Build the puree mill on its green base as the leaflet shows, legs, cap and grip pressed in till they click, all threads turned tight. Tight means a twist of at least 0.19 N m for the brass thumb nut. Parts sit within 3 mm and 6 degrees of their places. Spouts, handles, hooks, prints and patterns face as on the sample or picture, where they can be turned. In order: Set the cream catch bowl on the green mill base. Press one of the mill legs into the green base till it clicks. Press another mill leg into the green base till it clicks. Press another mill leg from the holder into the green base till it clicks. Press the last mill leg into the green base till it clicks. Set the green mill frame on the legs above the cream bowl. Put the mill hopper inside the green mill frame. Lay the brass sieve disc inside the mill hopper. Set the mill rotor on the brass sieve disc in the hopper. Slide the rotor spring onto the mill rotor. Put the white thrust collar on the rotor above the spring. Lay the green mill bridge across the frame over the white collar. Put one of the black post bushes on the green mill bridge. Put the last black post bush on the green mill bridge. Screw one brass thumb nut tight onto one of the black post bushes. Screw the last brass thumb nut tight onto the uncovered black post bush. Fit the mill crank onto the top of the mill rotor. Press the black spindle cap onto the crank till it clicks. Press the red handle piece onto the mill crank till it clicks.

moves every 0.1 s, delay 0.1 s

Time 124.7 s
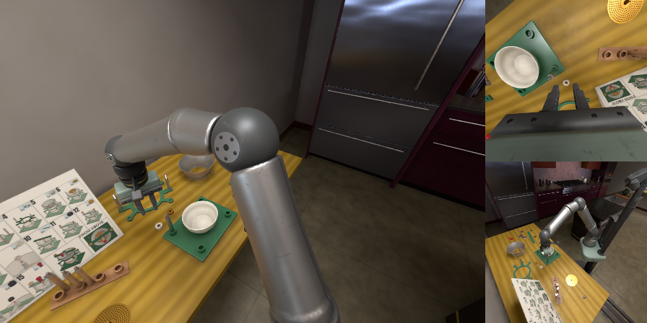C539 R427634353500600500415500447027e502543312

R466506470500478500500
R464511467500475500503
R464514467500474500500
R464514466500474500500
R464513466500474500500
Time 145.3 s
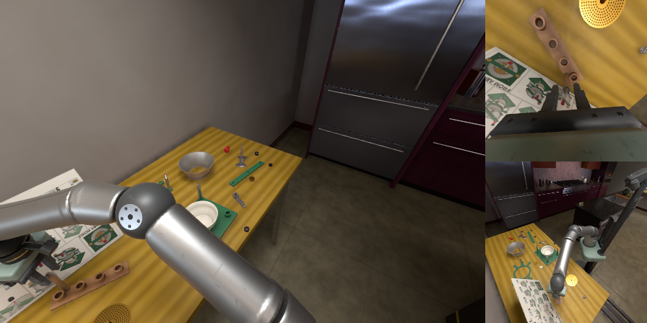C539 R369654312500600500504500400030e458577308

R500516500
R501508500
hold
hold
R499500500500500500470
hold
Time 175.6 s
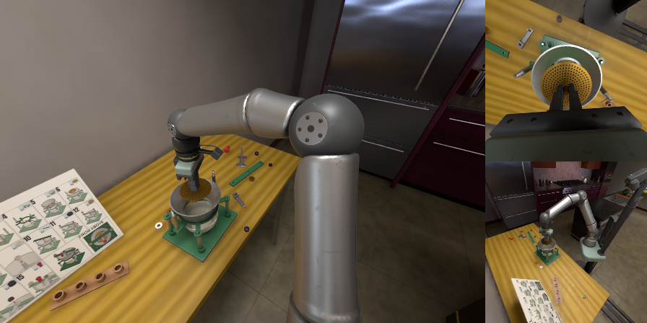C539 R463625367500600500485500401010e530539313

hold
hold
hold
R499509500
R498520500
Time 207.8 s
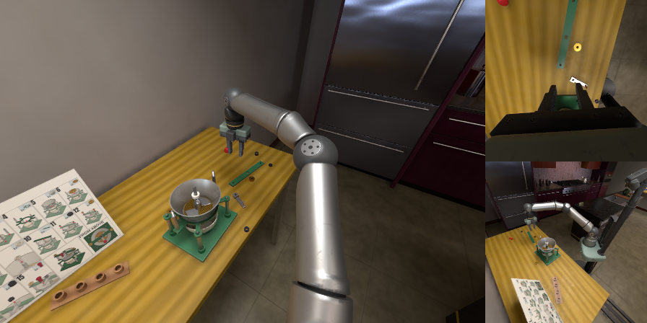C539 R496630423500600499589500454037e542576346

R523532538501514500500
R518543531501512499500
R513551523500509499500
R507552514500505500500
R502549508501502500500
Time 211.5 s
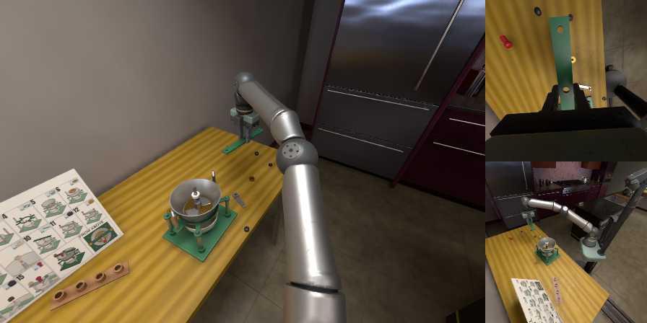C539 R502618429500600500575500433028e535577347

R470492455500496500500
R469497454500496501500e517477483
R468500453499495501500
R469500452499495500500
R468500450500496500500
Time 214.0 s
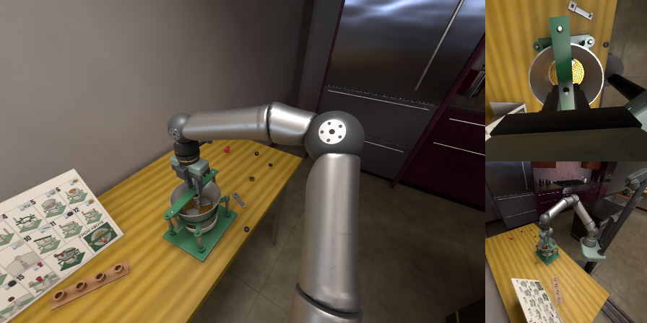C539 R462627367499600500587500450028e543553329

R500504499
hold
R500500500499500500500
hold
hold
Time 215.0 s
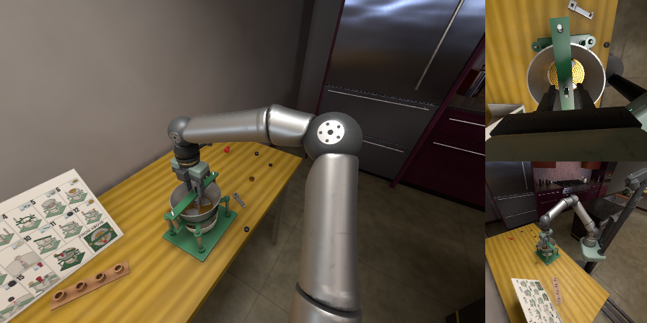C539 R462628367500600500587500450041e542553329

R506468500
R516478498500501500500
R527492497500502500500e522493487
R540505496500503500500e531495485
R548515496500504500497e536496481
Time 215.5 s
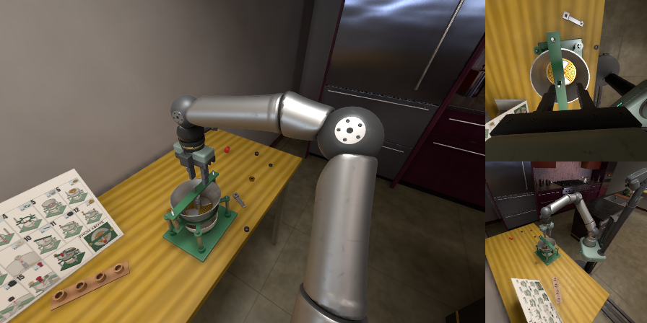C539 R469615366500600500586500449041e548547322

R554522495500505500500
R555528495499504500500
R549537495499503499500
R540547496500503499500
R526555497500502500500e517514506
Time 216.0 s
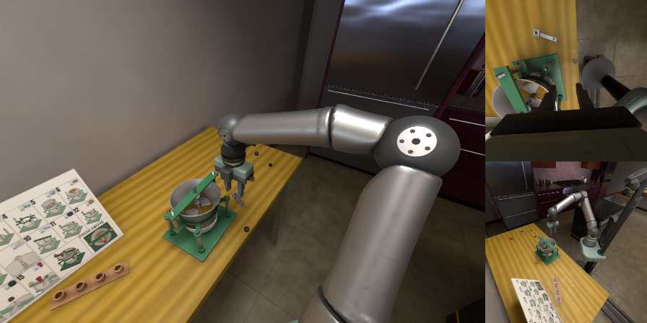C539 R497629364500600500582500442038e567547311

R516559498e510519517
R506558500500501500500e502520523
R501553500e497519524
R500540500e496515519
R500525500e497510512
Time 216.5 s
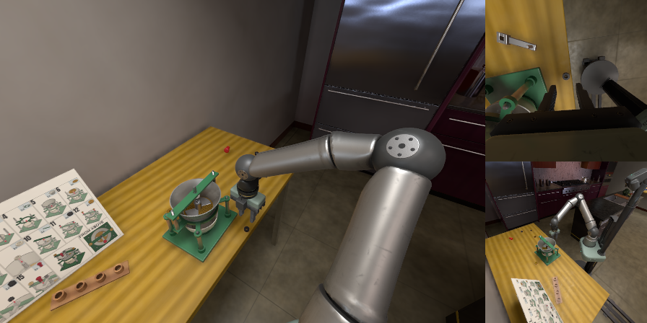C539 R505660363500600500580500440038e572556320

R500512499e498505506
hold
hold
hold
hold
R500510501
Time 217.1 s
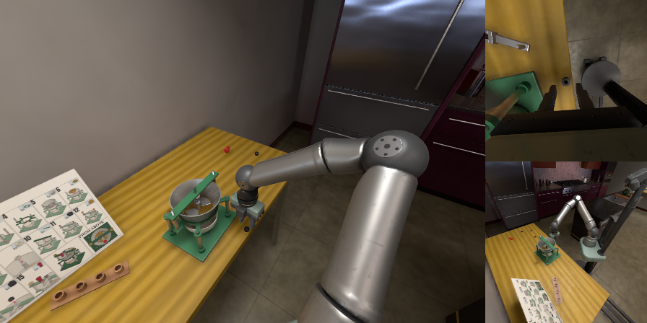C539 R505667362500600500580500440038e571559323

R500521501
R500522500
R500516500
R500508500
R500503500
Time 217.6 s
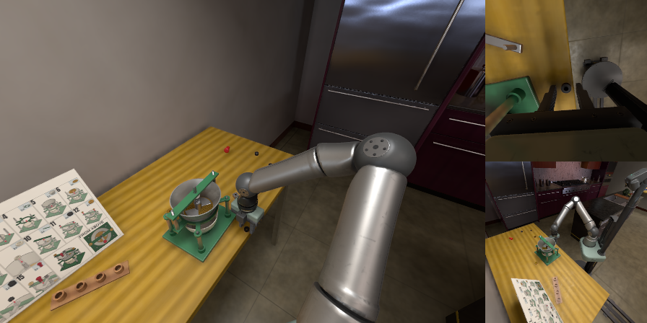C539 R505675363500600500580500440038e569563328

hold
R500500500500500500462
hold
R500499500
hold
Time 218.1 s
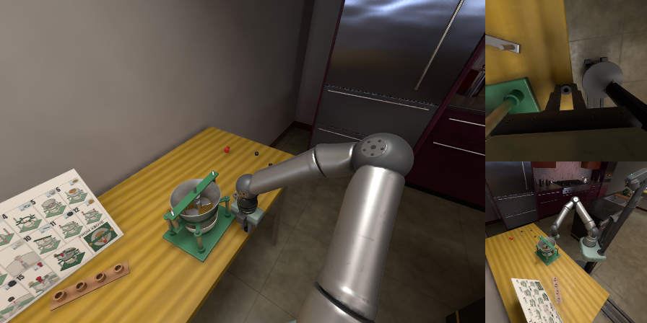C539 R505676363500600500580500440020e569563328

hold
hold
R500489500
R500477500e504491489
R500465500e506486483
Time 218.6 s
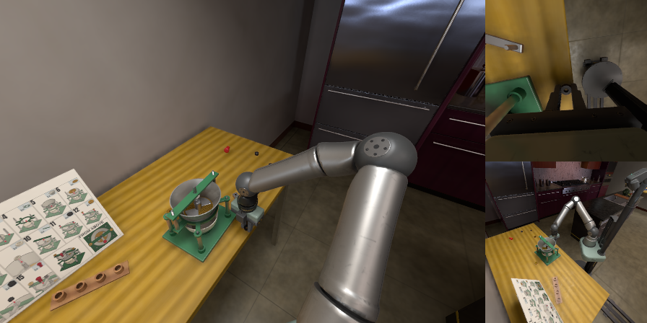C539 R505672363500600500580500440019e569562327

R500456501e505481479
R497450503e502481479
R492449506e497484483
R484452513e491489494
R478457519
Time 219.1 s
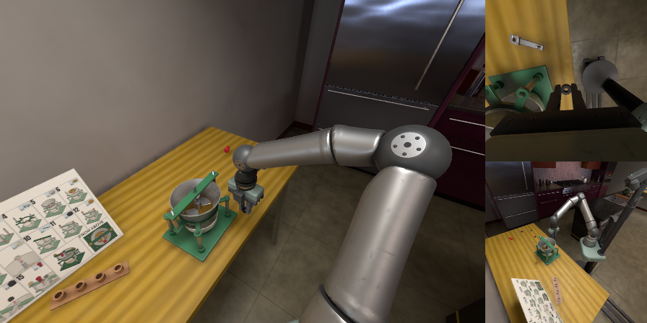C539 R503647365500600500580500440019e571553316

R472463525
R468466527
R466468528
R467469528
R469471527
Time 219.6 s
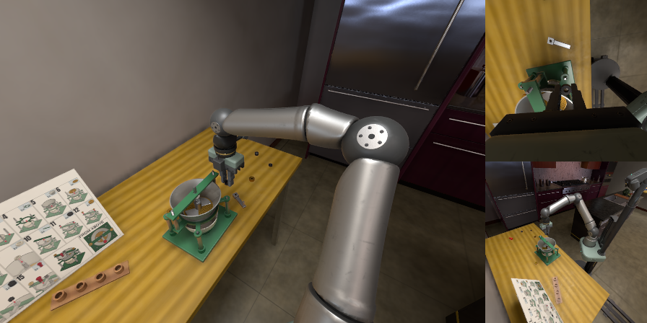C539 R486627379500600499580500440019e558552323

R473474524e473509517
R480481517
R487488511
R494493505
R498498502
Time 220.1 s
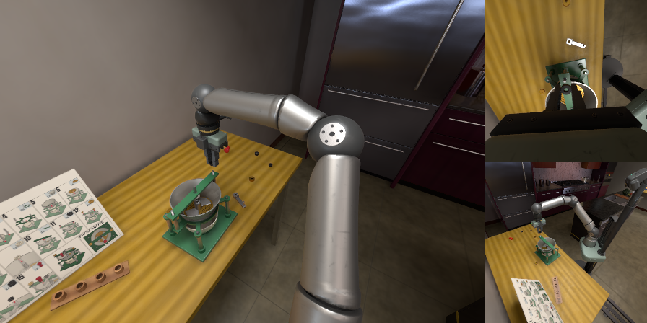C539 R475615389500600500580500440019e545556331

hold
hold
R501508500
R501516501
R500518501
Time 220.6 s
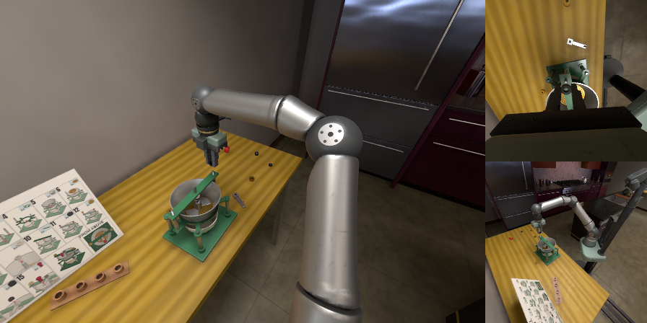C539 R475616389500600500580500440019e545556332

R500515500
R500511500
R500508500
R500508500
R500509500
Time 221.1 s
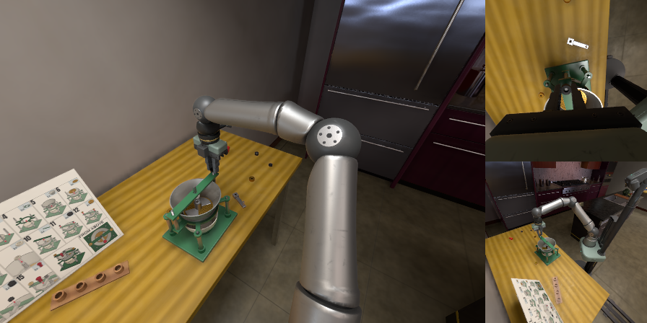C539 R475624389500600500580500440019e545558333

R500509500
R500507500
R500504500
hold
hold
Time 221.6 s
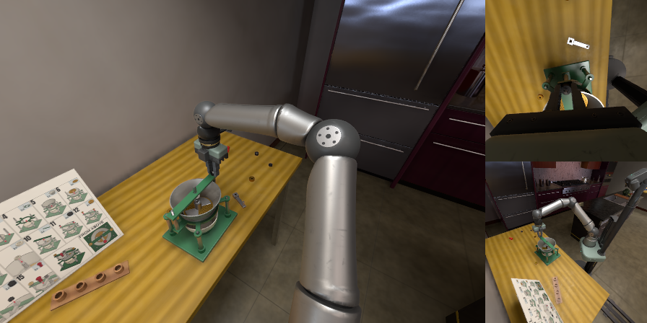C539 R475628389500600500580500440019e546559334

hold
R500500500500500500513
R500498500
R500489500
R501481501e500497498
R503483503
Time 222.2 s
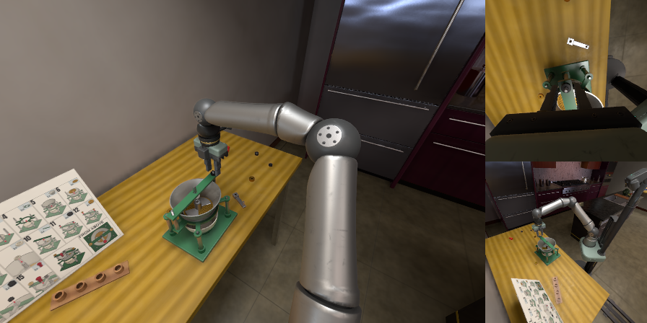C539 R475626389500600500580500440032e545558333

R507491508501500499500
R512501514502499499500
R518511520502499499500
R527519529503499498500
R533524536505499497500
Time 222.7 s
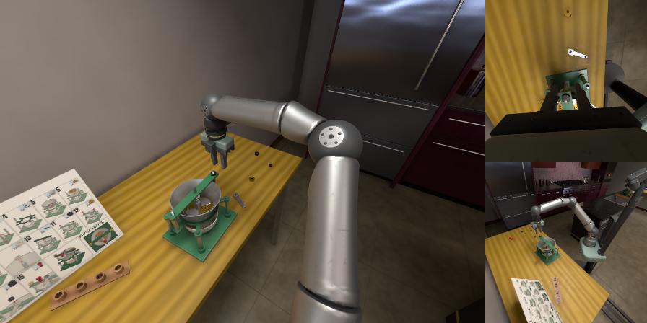C539 R480624395501600502581500441032e547559334

R536526540505499497500e509518511
R536526541505499497503e509521513
R536527541505499496500e507521512
R536526540505499496500e505521511
R536526541506499497500e505522511
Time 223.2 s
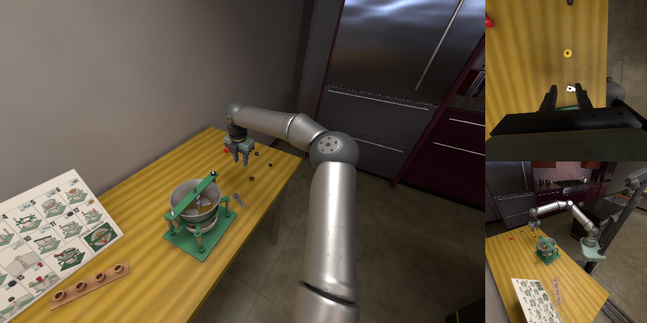C539 R500638417507599510582500443035e551569340

R537526541506499497500e504524512
R537527541505499496500
R535527540505499496500
R535526541506499497500
R536525540506499497500
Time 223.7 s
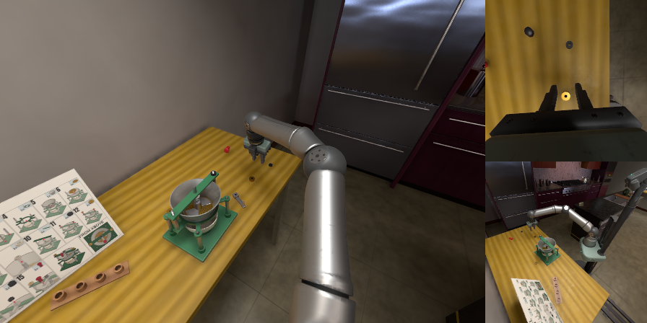C539 R523654441514597521583500444035e552584347

R534524538505499497500
R529521534505499497500
R521516525504499497500
R513510516
R507504508
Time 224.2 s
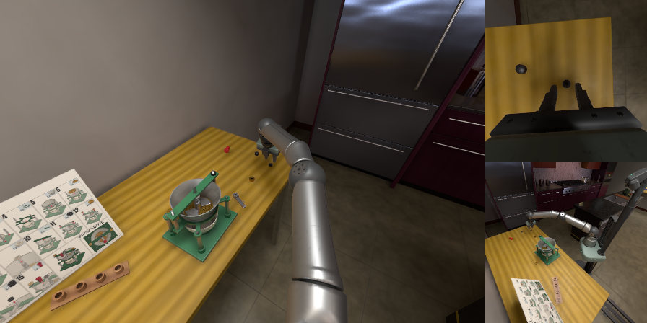C539 R539666458518594528584500446035e546601353

R502501503
hold
hold
hold
hold
R499510500
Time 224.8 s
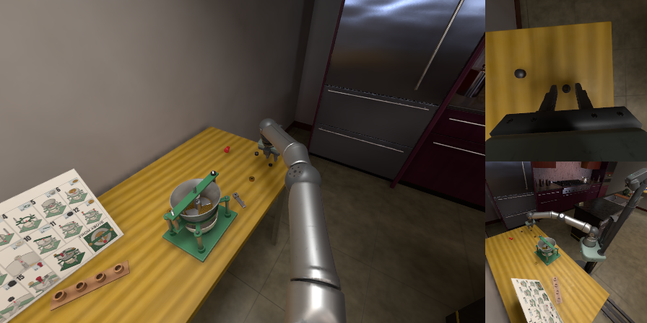C539 R540666460518594528584500446035e544604354

R499520501
R499522501
R500517500
R500509500501500500500
hold
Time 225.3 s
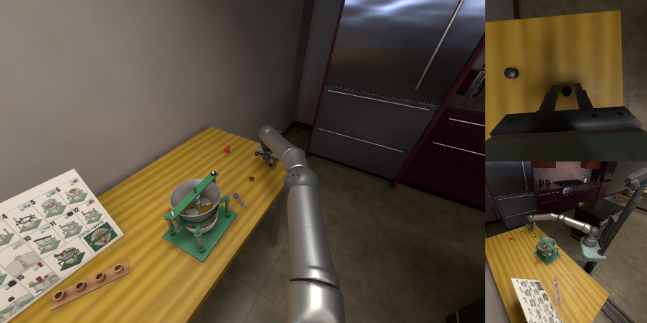C539 R540675460518594529584500446035e544608355

hold
R501500500500500500465
hold
hold
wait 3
R500488500e502497499
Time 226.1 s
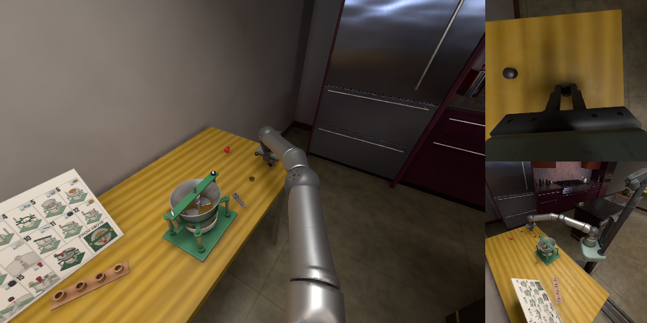C539 R540675460518594529584500446019e544608355

R500474500
R500461499
R496453497
R488455486
R480461474e521457485
